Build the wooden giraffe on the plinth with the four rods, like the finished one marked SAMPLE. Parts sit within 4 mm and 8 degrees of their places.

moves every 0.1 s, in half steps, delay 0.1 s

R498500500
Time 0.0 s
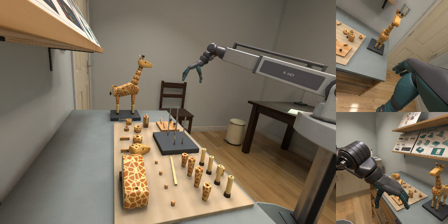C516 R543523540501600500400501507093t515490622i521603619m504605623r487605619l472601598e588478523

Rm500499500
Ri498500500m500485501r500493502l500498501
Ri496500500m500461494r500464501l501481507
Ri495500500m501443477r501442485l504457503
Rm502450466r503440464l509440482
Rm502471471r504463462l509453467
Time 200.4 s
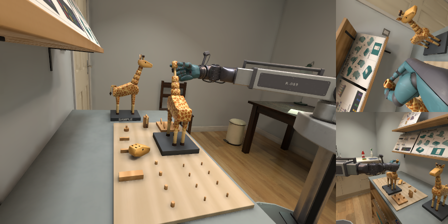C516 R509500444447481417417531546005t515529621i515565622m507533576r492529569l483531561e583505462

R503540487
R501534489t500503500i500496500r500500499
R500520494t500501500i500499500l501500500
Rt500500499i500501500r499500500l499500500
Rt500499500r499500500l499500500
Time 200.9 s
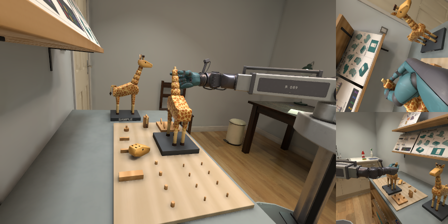C516 R510509440447481418417531546006t515529622i515566623m507533576r492529569l483531561e584512459

Rt500499500i500501500r501500500l500500501
Rt500499500i500501500r501500500l501500500
Rt500498500i500502500
Ri500502500
Rt500497500i500503500m500501503r499500503l500500502
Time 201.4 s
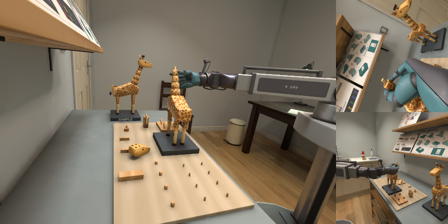C516 R510509440447481417417531546009t515527621i515567623m507533576r493529569l483531561e584512459

Ri500503500m500502507r499500504l499501504
Rm500502507r499500505l500501505
Ri500502500m500502507r500501503l500501505
Rt501499500m500501503r500502505l500500504
Rm499501503r500501502l500500504
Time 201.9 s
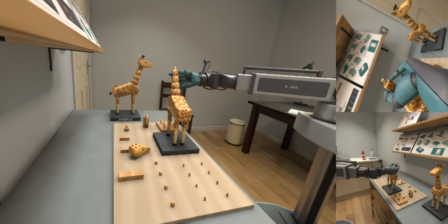C516 R510509440447481417417531546014t515524621i515571623m507535585r492530575l482532566e584512459

Rr500501502l500501504
hold
hold
R496480507502500500500
R493456512506500499500t500497500i500503500
R484434508513498495500t500495500i500505500
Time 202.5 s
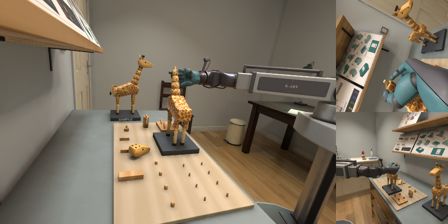C516 R509506441447482417417530547015t515524621i515571623m506536587r492531578l482532570e584511460

R475420498519496493500
R466416482525496492500
R461422467529496491500
R458442455527496491500
R458466447526496489500
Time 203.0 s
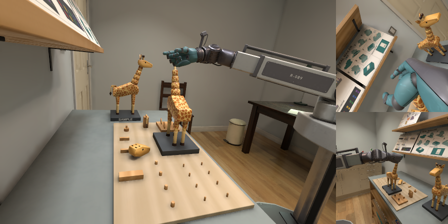C516 R502486437449504414418527550022t515519621i516576623m506536587r492531578l482532570e576488459

R461492442526496489500
R462514439528496489500
R466534440530496488500
R469548444534494487500
R475558449533496485500
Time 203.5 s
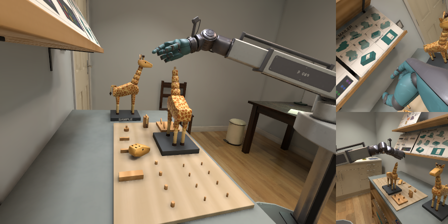C516 R492490421455532417418522553022t515519621i516576623m506536587r492531578l482532570e564477446

R478562454533496485500
R481564459535496485500
R482566461535496485500
R484568463533498485500
R487570466533498485500
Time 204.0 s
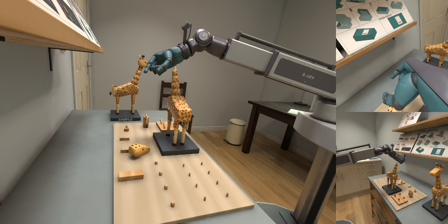C516 R487506410463560429418516556022t515519621i516576623m506536587r492531578l482532570e555480431

R488570468535498485500
R488574468535498483500
R488576470533498483500
R491580471533500483500
R491584471535500485500
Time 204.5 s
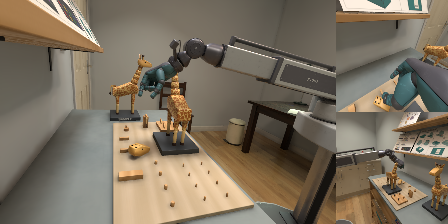C516 R484529401476585454419509558022t515519621i516576623m506536587r492531578l482532570e546488414

R491588471535500483500
R489594472533500483500
R489598474531500484500
R492592477528500487500
R494582483524502490500
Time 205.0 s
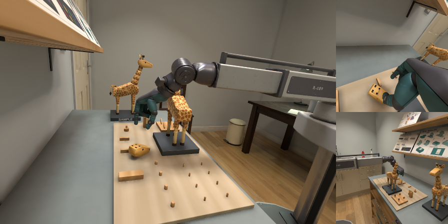C516 R482552395489597480420503560022t515519621i516576623m506536587r492531578l482532570e537504396

R495562489516502492500
R495542495511500495500
R498520499
hold
hold
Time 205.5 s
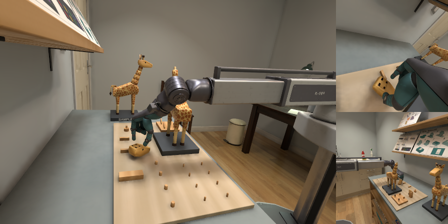C516 R481567393495600494421499561022t515519621i516576623m506536587r492531578l482532570e533516388

hold
R499500502
R499500504
hold
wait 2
R499516502500500498500
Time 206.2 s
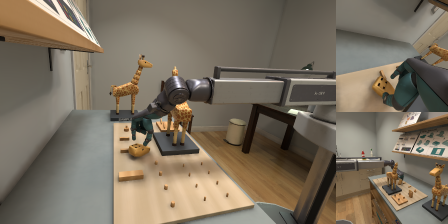C516 R481567393495600494421499561022t515519621i516576623m506536587r492531578l482532570e533516388

R496532501500502498500
R496536499
R498530499
R499516502
hold
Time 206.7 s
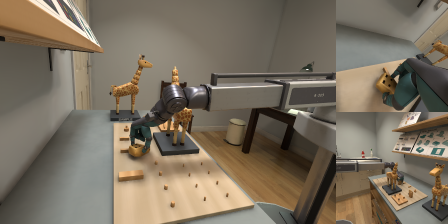C516 R481574392495600494421500561022t515519621i516576623m506536587r492531578l482532570e532521387

hold
Rt500501500i500499500
Rt500505500i500496500
Rt500508501i500492500
hold
Rt500503499i500497499m500500499l501500500
Rt501509497i501492499m501499496r500499496l501499497
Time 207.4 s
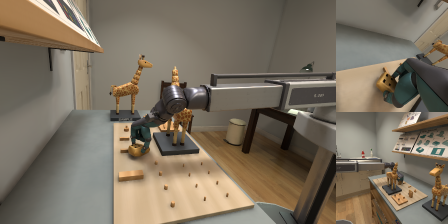C516 R481574393495600494421500561015t515524622i516571623m506536587r492531578l482532570e532522387

Rt501515495i501486497m501498496l502499496
Rt501514496m500498496r500499496
Rt501515496i502484497m500498496r500499496l502499496
Rm500498496r500499496l501499496
Rm500499496r500499496l501499496
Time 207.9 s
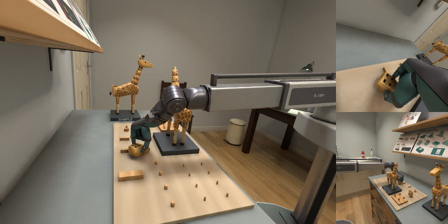C516 R481574393495600494421500561011t515525621i515569623m506534582r492530574l483531566e532522387

Rm500499496r500499496l501499496
Rt501516495m500499496r500499496l501500497
R500496502m500499496r500499496
R500478502m500499496r500499496l500501498
R501456504500498500500
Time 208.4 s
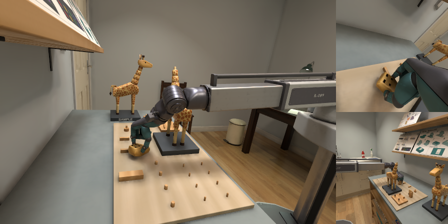C516 R481574393495600494421500561010t515525621i516569623m507532575r492528568l484530560e532522387

R503440512500492500500m500500497r499500497l500501499
R508428523500486500500
R513414536500480500500
R518406545500474500500t502515496m500500498r500501498l501500500
R519402551502470500500
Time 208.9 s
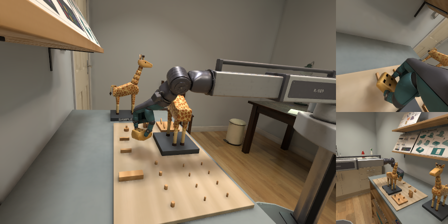C516 R483558397496600494416500554010t515525621i516569623m507532571r492528565l483531557e535507393

R520402553502466500500
R520404555500464500500
R521406559500464500500
R521408561502464500500
R524408562502464500500
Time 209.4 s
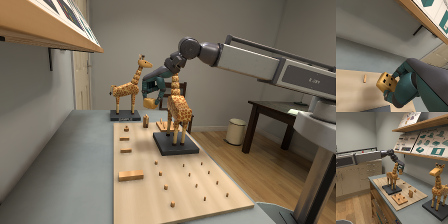C516 R488531411498600493403500525010t515525622i516569623m507532570r492529565l483531557e542485413

R524410564500464500500
R525412566500464500500
R525414568500466500500
R526418570500468500500
R528428571502472500500
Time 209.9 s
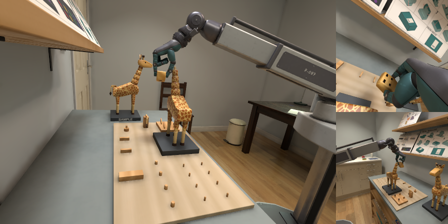C516 R495507428500600494400500491010t515525622i516569623m507532570r492529565l483531557e547465435

R529438567502476500500
R526458553500484500500
R520478538500490500500
R511492520
R504498507
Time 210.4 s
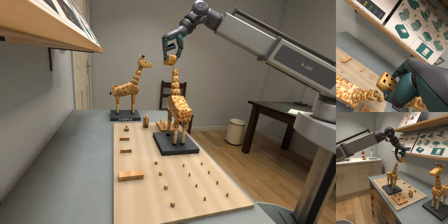C516 R503493443501600495404499472010t515525622i516569623m507532570r492529565l483531557e551453452

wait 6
R500500500
hold
R498500500
hold
R506502507
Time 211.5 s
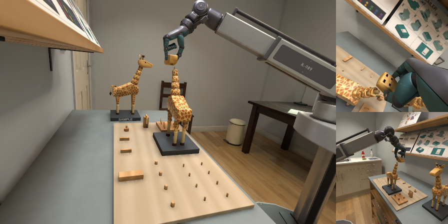C516 R503493443501600495404499472010t515525622i516569623m507532570r492529565l483531557e552453452

R517504516501500498500
R519506518
R513510509
R507514502
R502514500
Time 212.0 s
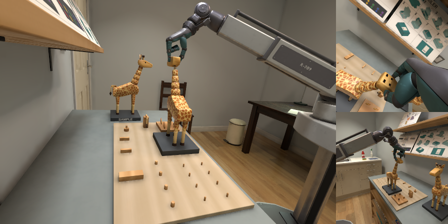C516 R507494446502600495404500472010t515525622i516569623m507532570r492529565l483531557e554454454

R500508498
R500504498
hold
hold
hold
R502508500
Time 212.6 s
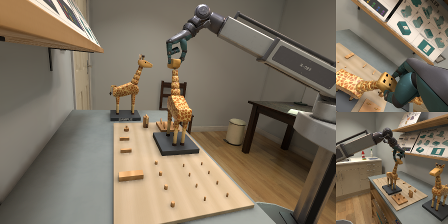C516 R507497445502600495404501472010t515525622i516569623m507532570r492529565l483531557e555456453

R503516497t502512497i501489498
R501514498t501504499i500496499r500500499
Rt500499500i500501500r500500499l500500499
Rr499500500l499500500
Rr499500500l500500501
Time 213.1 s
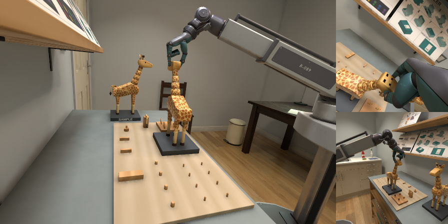C516 R508499445502600495404501472013t515524622i516571623m507532570r492529565l483531556e555458453

Rt500499500i500501500r500500501l501500501
Rt500497500i500503500r501500500l501500500
Rt500495500i500504500
Rm500500503r500500502l500500502
Rm500502509r499501505l500500506
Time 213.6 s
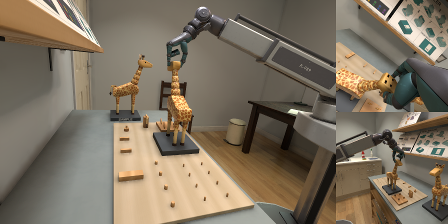C516 R508499445502600495404501472018t515520622i516574623m507532570r493529565l483531557e555458453

Ri500501500m500502511r499501505l499501510
Rm500502510l499501506
Rr500501503
Rm500501504r500501503l500501502
Rm499501503l501501503
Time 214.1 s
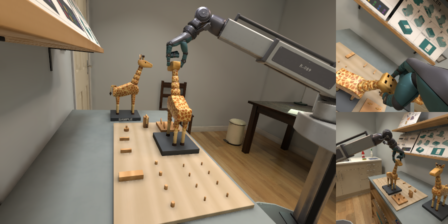C516 R508499445502600495404501472021t515519622i516576623m507534583r492530572l482531565e555458453

R499496502r499501503
R496478509m500501502r499501503l500501502
R494458516t500501500m500501502r500501503l500500504
R487442524t500505500i499496500r500500502
R480436528t500508500i500492500m500501501
R473454525t500510500i500490499
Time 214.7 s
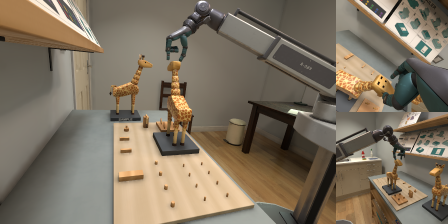C516 R507491448502600495404501472021t515520622i516575623m506536587r491532578l482532570e554451455

R469482522i500495500
R466514527498502500500t500503499i500496499m500500499r500500498l501500500
R463538534t500498500i500503500m500500499r500500499
R463564542498500499500t500501500i499500500
R465582548496498499500t500502501i500501501l500501501
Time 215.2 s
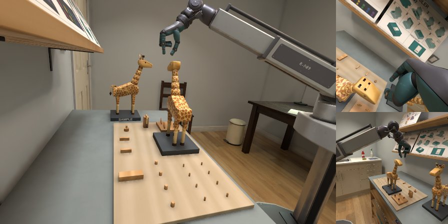C516 R498489455502600494404500473008t515529621i516566622m506536586r491531578l482532570e546448462

R468592551494500500500t500504500i500499500m500500501
R470594551496500499500i501496499
R473596548495500497500t500502499i500497499
R476598545496500499500t500508498i501492499m500499497r500499497l501500498
R477600539496500499500t499501501i499503501m500500499r500499500l501500500
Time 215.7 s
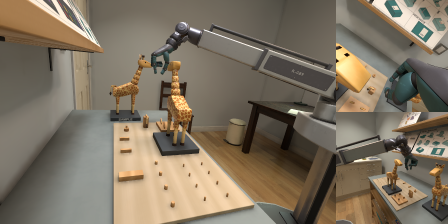C516 R490513468504599490404501472003t516532621i516564622m506536587r491532578l482532570e537469476

R477602531496500499500i499503501
R479604514496500499500t500497501i500501500m500501501r500500501
R481604497496500499500m500500501l500500501
R481598474496500499500
R482590453
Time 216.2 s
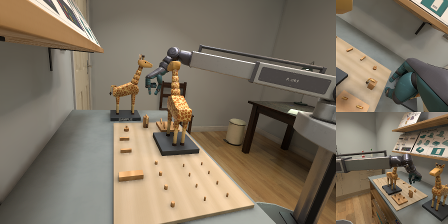C516 R484541473505599485404501472002t515533622i516563622m506536586r491531579l482532570e531493483

R485574442
R489556441500500500500
R492538451
R493524465
R498510482
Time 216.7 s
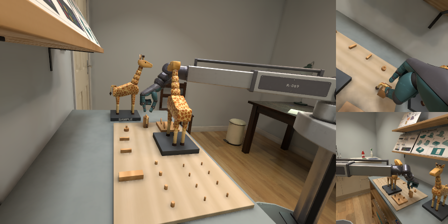C516 R481559459506598484404501471002t515533622i516563622m506536587r491531579l482532570e527509471

R499502496
hold
hold
hold
hold
hold
hold
R500500500
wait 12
R501512498502502501500
